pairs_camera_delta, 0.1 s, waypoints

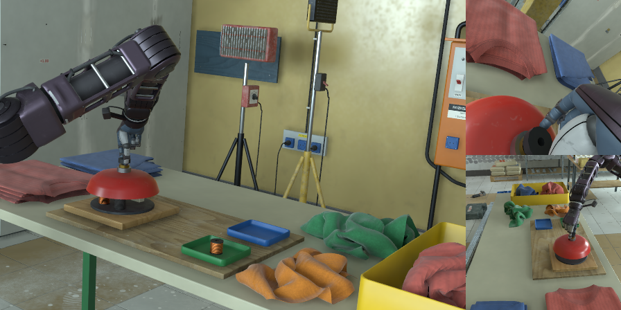R -277 11 1585, -7 98 19, -36 -21 91, 22, tips 13 16 104, 12 64 105, 5 37 54, -8 35 48, -19 35 44. Base. Camera 505, 7 -98 -20

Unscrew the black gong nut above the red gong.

position x=+1 y=-1 z=+0 rotation rx=-0.8 ry=+15.6 rz=+3.5 grip=+1 thumb thumb_x=+0 thumb_y=+0 thumb_z=+0 index index_x=+0 index_y=-1 index_z=+0 middle middle_x=+0 middle_y=-1 middle_z=+6 ring ring_x=+0 ring_y=-1 ring_z=+6 little little_x=+1 little_y=-1 little_z=+4 | base forward=+0 left=+0 turn_left=+0.0
